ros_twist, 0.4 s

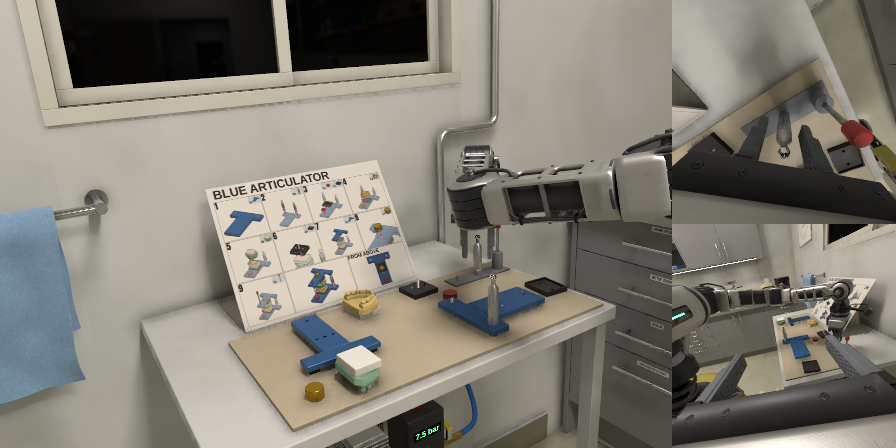R 342 -116 270, 0 99 -15, 100 1 6, 110. L 547 175 65, 0 0 -100, -63 -78 0, 43. Base. Camera -372 860 474, 90 -34 -28, -38 -92 -8

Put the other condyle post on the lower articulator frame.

right_twist: {linear: {x: 0.000, y: 0.000, z: 0.000}, angular: {x: 0.00, y: 0.00, z: 0.00}}
right_gripper: {position: 0.110}
left_twist: {linear: {x: 0.000, y: 0.000, z: -0.008}, angular: {x: 0.00, y: 0.00, z: 0.00}}
left_gripper: {position: 0.043}
cmd_vel: {linear: {x: 0.000, y: 0.000}, angular: {z: 0.000}}
